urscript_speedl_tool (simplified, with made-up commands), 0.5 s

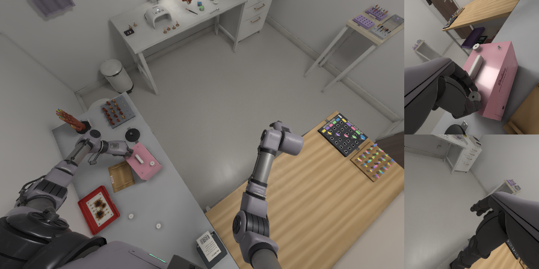R 336 737 279, 0 100 0, 38 0 93, 96, tips 15 -12 123, 26 105 124, 5 106 125, -16 106 122, -40 102 103. L -442 919 230, 0 100 1, -99 0 -11, 16, tips 15 -30 124, 22 -62 126, 5 -60 125, -12 -43 56, -28 -40 51. Base. Camera 1052, 0 93 36, 100 0 0

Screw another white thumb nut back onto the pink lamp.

right: speedl(in_tool([0.000, 0.000, 0.000, 0.00, 0.00, 0.00]), a=5)
right: rq_move(0)
right: set_thumb([0.000, 0.000, 0.000])
right: set_index([0.000, 0.000, 0.000])
right: set_middle([0.000, 0.000, 0.000])
right: set_ring([0.000, 0.000, 0.000])
right: set_little([0.000, 0.000, 0.000])
left: speedl(in_tool([0.003, 0.002, 0.000, 0.00, -0.01, 1.91]), a=5)
left: rq_move(253)
left: set_thumb([0.000, 0.000, 0.000])
left: set_index([0.000, 0.000, 0.000])
left: set_middle([0.000, 0.000, 0.000])
left: set_ring([0.000, 0.000, 0.000])
left: set_little([0.000, 0.000, 0.000])
set_base([0.000, 0.000, 0.000])
